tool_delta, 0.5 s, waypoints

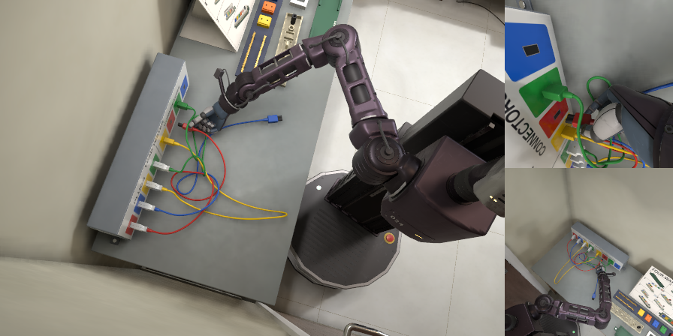R -108 1047 418, -86 0 -51, 1 100 0, 7, tips 10 26 104, 13 54 105, 6 38 53, -9 36 47, -18 35 43. Base. Camera 1915, 6 96 27, 100 -6 0

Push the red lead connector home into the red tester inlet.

R510498509500506510493t506532485i506469484m500500500r500499500l500500500 B500500500
